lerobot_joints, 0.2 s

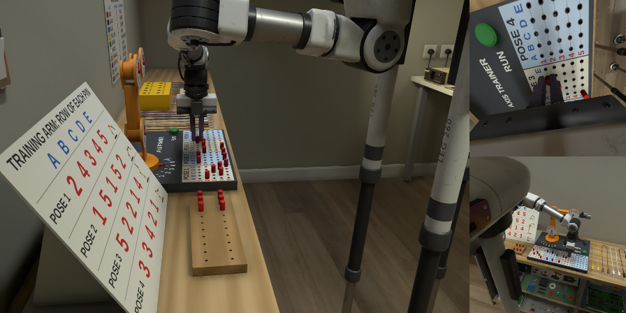R joints -13 101 108 112 87 69 -6, 593 -293 48, 0 0 -100, -100 0 0, 10. Torso joints 660. Camera 610 815 430, -11 -92 -37, -99 11 1
{"j1.pos": -13.1, "j2.pos": 100.6, "j3.pos": 108.0, "j4.pos": 111.7, "j5.pos": 86.5, "j6.pos": 69.3, "j7.pos": -6.2, "grip.pos": 9, "t1.pos": 659.7}

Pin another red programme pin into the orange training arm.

{"j1.pos": -13.0, "j2.pos": 100.2, "j3.pos": 108.5, "j4.pos": 111.6, "j5.pos": 87.2, "j6.pos": 68.9, "j7.pos": -6.3, "grip.pos": 21, "t1.pos": 659.6}
